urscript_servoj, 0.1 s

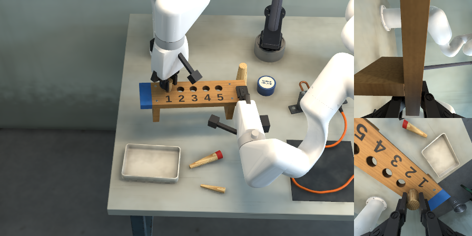R joints -49 -52 50 144 37 77 -78, 370 -263 222, 2 -4 -100, 84 -54 3, 23. L joints 20 55 13 80 50 115 -52, 337 -61 154, -96 -29 1, -1 5 100, 18. Camera 1402 -33 1436, -59 -12 -80, -19 98 -1
servoj([-0.8583, -0.9049, 0.8792, 2.5075, 0.6395, 1.3390, -1.3621]) # right
rq_move(189) # right
servoj([0.3532, 0.9677, 0.2210, 1.3908, 0.8652, 2.0123, -0.9082]) # left
rq_move(204) # left

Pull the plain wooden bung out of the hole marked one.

servoj([-0.8250, -0.9473, 0.8935, 2.5060, 0.6304, 1.3385, -1.3343]) # right
rq_move(255) # right
servoj([0.3551, 0.9679, 0.2132, 1.3952, 0.8603, 2.0120, -0.8898]) # left
rq_move(255) # left
